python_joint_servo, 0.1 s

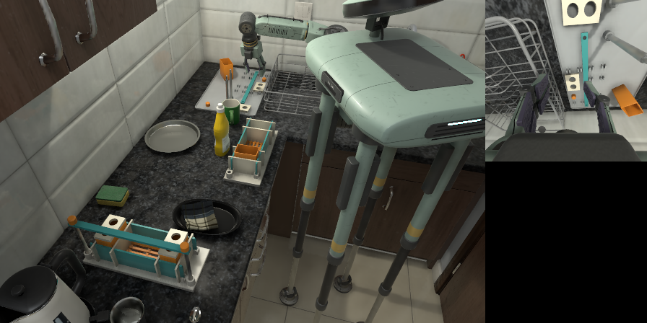R joints 21 109 -83 92 95 -103 -73, 740 191 166, 19 -20 -96, 60 80 -5, 63. Torso joints 613. Base. Camera -719 579 907, 74 -17 -65, -22 -98 0
arm.servo_j([0.372, 1.908, -1.454, 1.602, 1.660, -1.802, -1.280])
arm.gripper.move(0.063)
torso.move(0.613)
base.move(0.000, 0.000, 0.000)

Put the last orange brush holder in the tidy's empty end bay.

arm.servo_j([0.289, 1.900, -1.509, 1.444, 1.532, -1.731, -1.533])
